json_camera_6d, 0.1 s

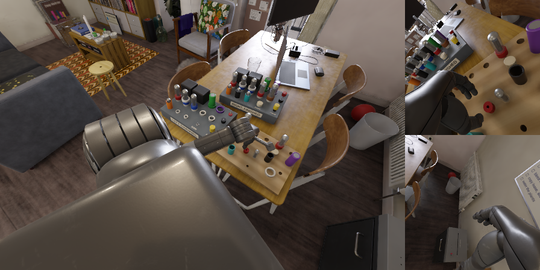R 597 39 112, 0 58 81, 85 -44 31, 96, tips 15 -12 123, 21 106 124, 4 106 125, -13 107 122, -28 104 102. L 207 38 735, 0 58 82, -61 64 -45, 36, tips 15 -21 124, 24 -72 125, 6 -73 125, -10 -40 66, -21 -39 59. Base. Head 58 54. Camera 1451, 0 -58 -81
{"right": {"position": [0.597, 0.039, 0.112], "rotation": [-0.533, -0.687, 0.494, 0.846, -0.436, 0.306], "gripper": 0.096, "thumb": [0.015, -0.012, 0.123], "index": [0.021, 0.106, 0.124], "middle": [0.004, 0.106, 0.125], "ring": [-0.013, 0.107, 0.122], "little": [-0.028, 0.104, 0.102]}, "left": {"position": [0.207, 0.038, 0.735], "rotation": [0.789, 0.501, -0.356, -0.615, 0.644, -0.455], "gripper": 0.036, "thumb": [0.015, -0.021, 0.124], "index": [0.024, -0.072, 0.125], "middle": [0.006, -0.073, 0.125], "ring": [-0.010, -0.040, 0.066], "little": [-0.021, -0.039, 0.059]}, "base": [0.000, 0.000, 0.000], "head": [1.008, 0.950]}

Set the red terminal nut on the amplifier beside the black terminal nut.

{"right": {"position": [0.597, 0.039, 0.112], "rotation": [-0.533, -0.687, 0.495, 0.846, -0.437, 0.305], "gripper": 0.096, "thumb": [0.015, -0.012, 0.123], "index": [0.021, 0.106, 0.124], "middle": [0.004, 0.106, 0.125], "ring": [-0.013, 0.107, 0.122], "little": [-0.028, 0.104, 0.102]}, "left": {"position": [0.213, 0.055, 0.751], "rotation": [0.788, 0.499, -0.360, -0.615, 0.646, -0.453], "gripper": 0.036, "thumb": [0.015, -0.021, 0.124], "index": [0.023, -0.073, 0.125], "middle": [0.006, -0.073, 0.125], "ring": [-0.010, -0.040, 0.066], "little": [-0.021, -0.040, 0.059]}, "base": [0.000, 0.000, 0.000], "head": [1.008, 0.950]}
